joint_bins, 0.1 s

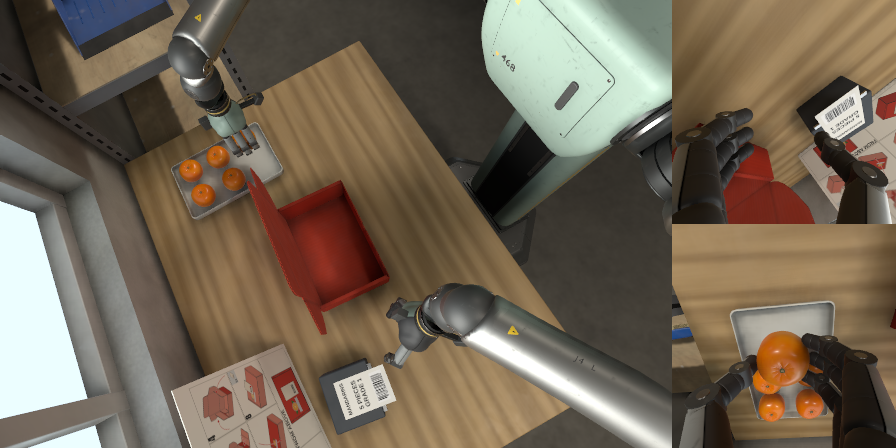R joints 103 41 -122 75 -70 15 35, 613 -359 890, 0 -1 -100, 1 100 -1, 53, tips 0 -37 145, 23 28 146, 0 34 146, -23 24 147. L joints 107 51 -124 124 -58 -26 18, 520 244 893, 42 1 -91, 70 64 32, 70, tips 0 45 145, 23 -43 147, 0 -43 147, -23 -43 147. Torso joints 726. Base. Camera 547 215 1716, -4 -29 -96, -88 47 -11

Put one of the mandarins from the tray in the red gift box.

130 135 132 142 129 122 136 78 128 128 128 128 128 128 128 128 128 128 128 128 128 128 128 128 128 128 128 141 128 128 128 128 128 128 128 128 128 128 128 128 128 128 128 128
